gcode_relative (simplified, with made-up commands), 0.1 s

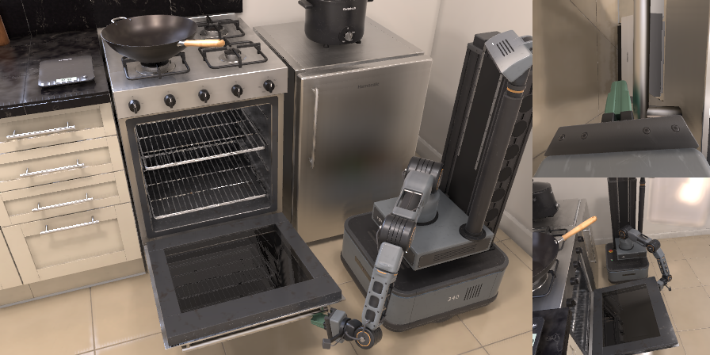R 535 194 220, 59 -77 -23, 14 -19 97, 0. Camera 1049 1201 1584, -26 -78 -57, -95 32 -1

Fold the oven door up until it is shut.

G91 G1 X0.8 Y-3.9 Z23.9 A0.4 B0.8 C-1.3 S0.0
